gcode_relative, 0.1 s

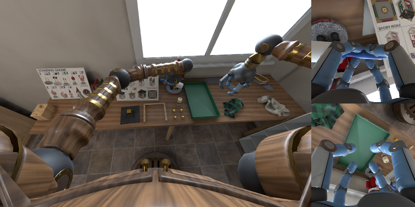R 564 -493 344, 1 0 -100, 25 97 0, 54, tips 0 -37 179, 37 1 179, 0 37 179, -37 0 179. L 769 -106 202, 37 33 -87, -70 71 -3, 25, tips 0 22 177, 20 4 177, 0 -23 177, -25 -4 177. Base. Head 0 57. Camera 107 -5 869, 54 0 -84, 0 -100 0

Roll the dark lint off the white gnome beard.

T1 G91 G1 X0.0 Y0.0 Z0.0 A0.0 B0.0 C0.0 S54.2
T2 G91 G1 X-0.3 Y2.5 Z-8.4 A0.0 B0.0 C0.0 S10.2
